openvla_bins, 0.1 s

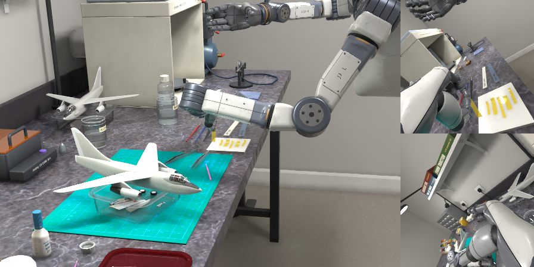R 82 -327 1531, -25 29 -92, -97 -5 25, 96, tips 15 -12 123, 21 106 124, 4 106 125, -13 107 122, -28 104 102. L 34 -21 1468, 13 69 71, -7 72 -69, 0, tips 17 -39 106, 19 -51 108, 6 -45 63, -10 -43 56, -22 -42 51. Camera 505, -4 -95 -32

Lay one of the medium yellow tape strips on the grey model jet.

128 128 128 128 128 128 255 128 128 128 128 128 128 128 128 128 128 128 128 128 128 128 128 128 128 128 128 128 0 128 128 128 128 128 128 128 128 128 128 128 128 128 128 128
